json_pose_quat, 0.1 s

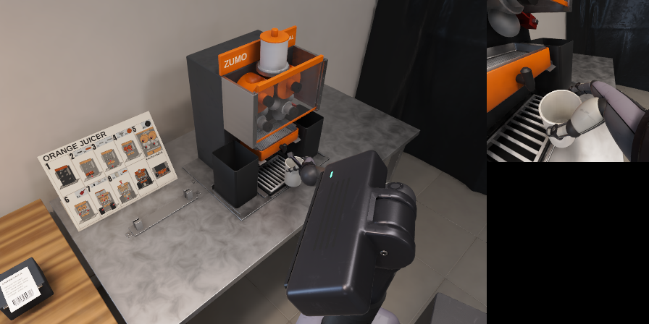R 397 -655 853, 70 -21 -68, -30 -96 -2, 66, tips 13 2 105, 20 81 105, 5 80 105, -9 36 47. Base. Camera 63 292 1775, 38 -63 -68, -86 -51 0
{"arm": {"position": [0.397, -0.655, 0.853], "rotation": [0.052, 0.906, -0.140, 0.396], "gripper": 0.066, "thumb": [0.013, 0.002, 0.105], "index": [0.020, 0.081, 0.105], "middle": [0.005, 0.080, 0.105], "ring": [-0.009, 0.036, 0.047]}, "base": [0.000, 0.000, 0.000]}

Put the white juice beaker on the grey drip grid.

{"arm": {"position": [0.417, -0.660, 0.852], "gripper": 0.052, "thumb": [0.014, 0.019, 0.104], "index": [0.020, 0.074, 0.106], "middle": [0.005, 0.073, 0.105], "ring": [-0.009, 0.036, 0.048]}}
